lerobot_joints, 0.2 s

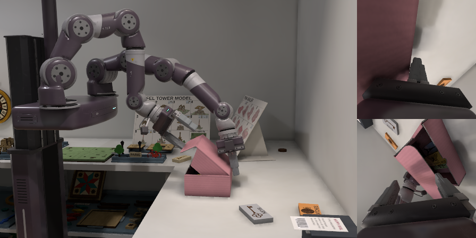R joints -37 27 42 111 36 -55 -61, 456 -25 948, 82 1 -58, -52 47 -72, 94. L joints -15 76 15 40 16 34 -88, 628 -4 816, 21 -22 -95, 98 0 22, 0. Torso joints 758. Base. Camera 680 -1350 1208, -19 97 -15, 98 19 -2
{"right_j1.pos": -37.1, "right_j2.pos": 27.0, "right_j3.pos": 41.8, "right_j4.pos": 111.4, "right_j5.pos": 36.0, "right_j6.pos": -55.0, "right_j7.pos": -61.3, "right_grip.pos": 100, "left_j1.pos": -15.5, "left_j2.pos": 76.2, "left_j3.pos": 14.9, "left_j4.pos": 40.0, "left_j5.pos": 15.8, "left_j6.pos": 34.5, "left_j7.pos": -88.0, "left_grip.pos": 0, "t1.pos": 758.2, "forward.pos": 0.0, "left.pos": 0.0, "turn_left.pos": 0.0}

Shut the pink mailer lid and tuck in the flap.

{"right_j1.pos": -36.1, "right_j2.pos": 31.8, "right_j3.pos": 42.6, "right_j4.pos": 107.1, "right_j5.pos": 34.7, "right_j6.pos": -56.3, "right_j7.pos": -60.6, "right_grip.pos": 100, "left_j1.pos": -15.6, "left_j2.pos": 76.1, "left_j3.pos": 15.1, "left_j4.pos": 40.2, "left_j5.pos": 15.9, "left_j6.pos": 34.1, "left_j7.pos": -88.0, "left_grip.pos": 0, "t1.pos": 757.9, "forward.pos": 0.0, "left.pos": 0.0, "turn_left.pos": 0.0}
